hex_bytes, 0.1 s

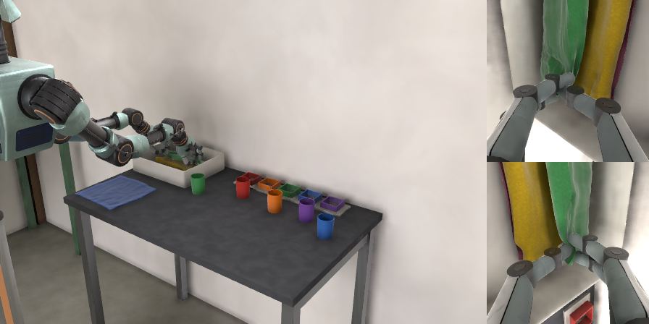R -204 781 1911, 29 79 54, 48 -61 63, 0, tips 0 -4 144, 12 8 148, -12 14 144. L -347 781 2019, 45 79 42, -48 61 -63, 0, tips 0 -6 141, 12 0 145, -12 -16 144. Base. Camera 844, 0 38 92, 100 1 0

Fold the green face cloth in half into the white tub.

8087CC7FA8127F8806FFF8008008008008008008008008008058347F77DC7FD7FFFFF800800800800800800800800800800800800
